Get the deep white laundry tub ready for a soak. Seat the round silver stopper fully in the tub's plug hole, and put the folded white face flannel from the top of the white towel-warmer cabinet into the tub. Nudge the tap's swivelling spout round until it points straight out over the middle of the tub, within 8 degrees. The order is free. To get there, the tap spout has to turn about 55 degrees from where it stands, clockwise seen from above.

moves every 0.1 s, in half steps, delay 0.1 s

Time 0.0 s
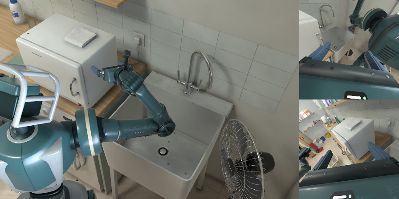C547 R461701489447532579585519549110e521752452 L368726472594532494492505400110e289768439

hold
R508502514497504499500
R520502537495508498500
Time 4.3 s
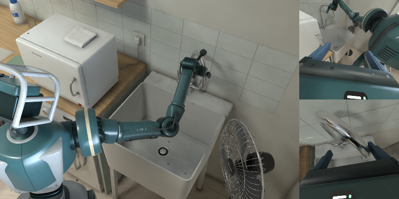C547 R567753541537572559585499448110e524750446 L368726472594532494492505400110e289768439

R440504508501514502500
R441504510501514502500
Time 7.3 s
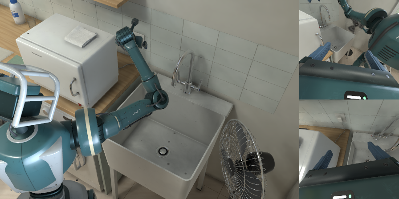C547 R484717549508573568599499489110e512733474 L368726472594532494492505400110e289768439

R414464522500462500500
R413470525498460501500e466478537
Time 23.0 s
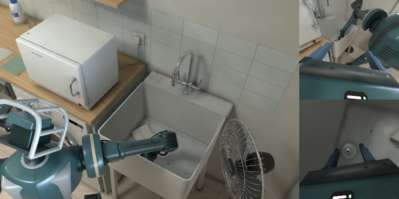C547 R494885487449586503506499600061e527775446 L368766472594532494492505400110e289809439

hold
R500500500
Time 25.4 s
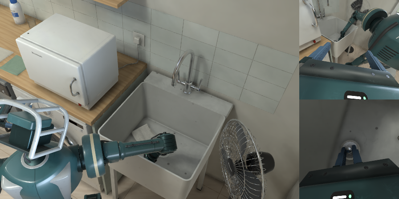C547 R496889488450587504508500600019e526778446 L368766472594532494492505400110e289809439

R546494541500532500500
R552500545500534500500
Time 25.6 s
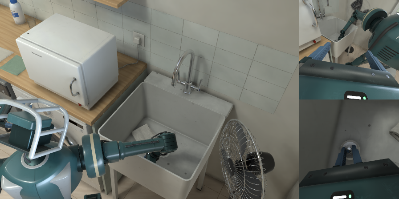C547 R500888492451586509518500598019e526778446 L368766472594532494492505400110e289809439

R552504545500534500500
R554502544500534500500
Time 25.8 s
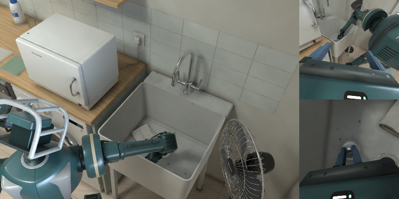C547 R506888497452586515530500595019e526779447 L368766472594532494492505400110e289809439

R552502545500534500500
R554502544501534497500
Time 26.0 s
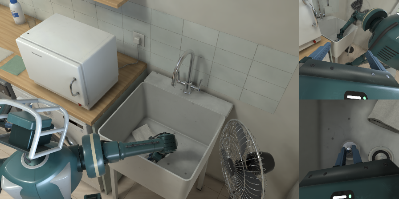C547 R512888501454586521542500591019e526781447 L368766472594532494492505400110e289809439

R552502545501534497500
R548502540500532500500
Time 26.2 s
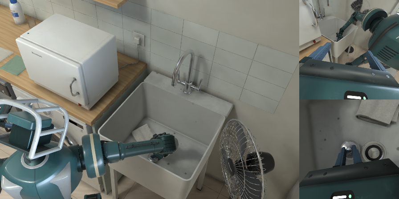C547 R517889506457586527553500585019e525783448 L368766472594532494492505400110e289809439

R541500535500526500500e493512514
R525500522500516500500
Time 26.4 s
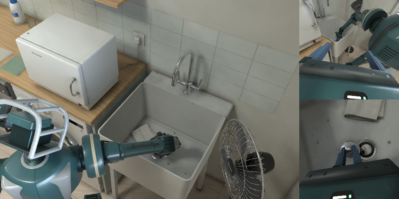C547 R522889510460586531562501578019e524785449 L368766472594532494492505400110e289809439

hold
R502502499
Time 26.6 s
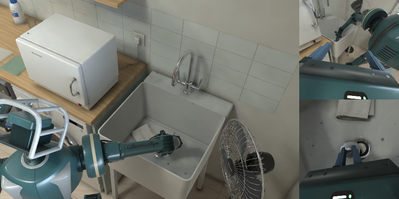C547 R524888512461586533566501575019e524785450 L368766472594532494492505400110e289809439

hold
hold
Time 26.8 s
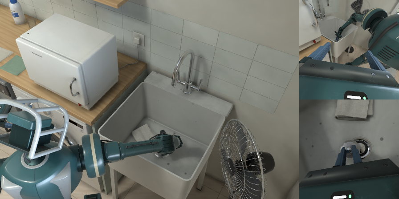C547 R525889512462586533566500575019e524785450 L368766472594532494492505400110e289809439

R508506508
R520512522
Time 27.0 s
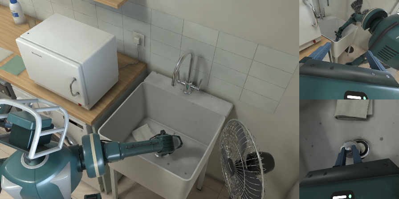C547 R525889512462586533566500575019e524786450 L368766472594532494492505400110e289809439

R525518528
R525520528501500497500
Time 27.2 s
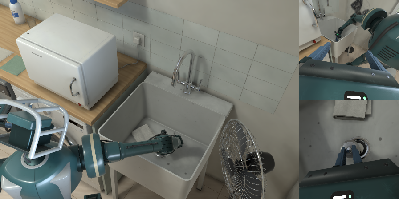C547 R527890515461586533566501575019e521791452 L368766472594532494492505400110e289809439

R519520520
R511518510
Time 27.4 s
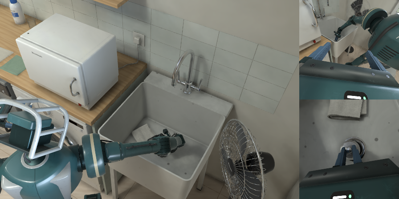C547 R530893517462586533566500575019e519795455 L368766472594532494492505400110e289809439

R504518505
R501518502
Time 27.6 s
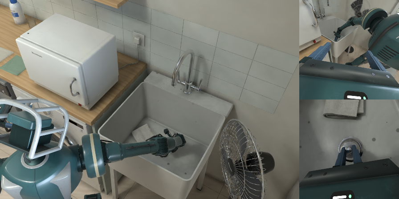C547 R531894518462586533566500575019e517798456 L368766472594532494492505400110e289809439

R500514500
hold
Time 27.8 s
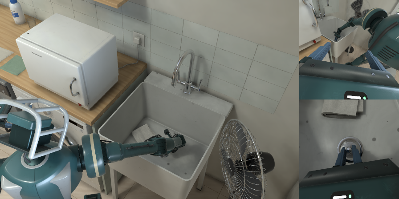C547 R531895518462586533566500575019e516798456 L368766472595532494492505400110e289809439

hold
R499506498499500498540
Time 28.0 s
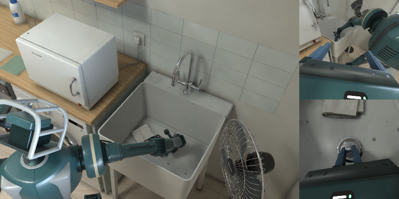C547 R531895518462586534566500575019e516799456 L368766472595532494492505400110e289809439

R499500498497500499540
R500496500500500500540
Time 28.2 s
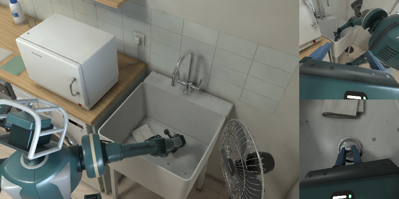C547 R531896518462586533566500575028e517798456 L368766472594532494492504400110e289809439

R501494502500500500540
R500498500500500500538
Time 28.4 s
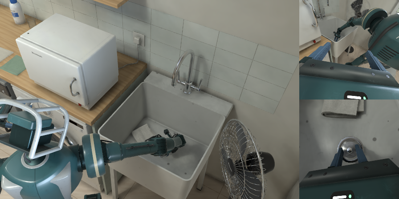C547 R531895518462586533566500575046e517798456 L368766472594532494492505400110e289809439

R500496500
R500474500
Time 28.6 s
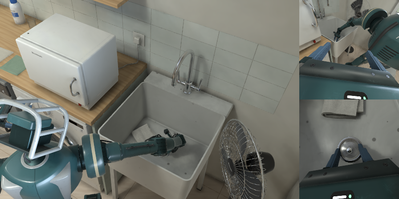C547 R531895518462586533566500576064e517797456 L368766472594532494492504400110e289809439

R500448500
R497428499500502500500
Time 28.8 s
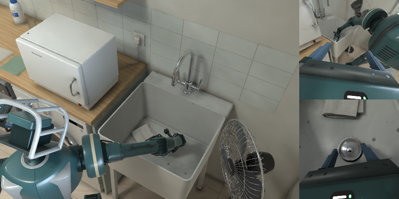C547 R531891518462586533566500575079e520792454 L368766472594532494492505400110e289809439

R492418497500504500500
R487408495501514502500
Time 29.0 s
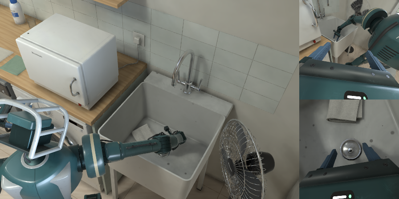C547 R530886518462587533566500575079e522788453 L368766472594532494492505400110e289809439

R482402495501524502500
R477400492503528501500
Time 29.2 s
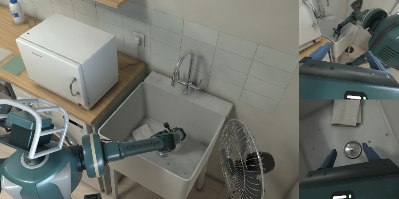C547 R529873517465586536571500570079e527772446 L368766472594532494492504400110e290809439

R473400492503528501500
R472402490501528502500
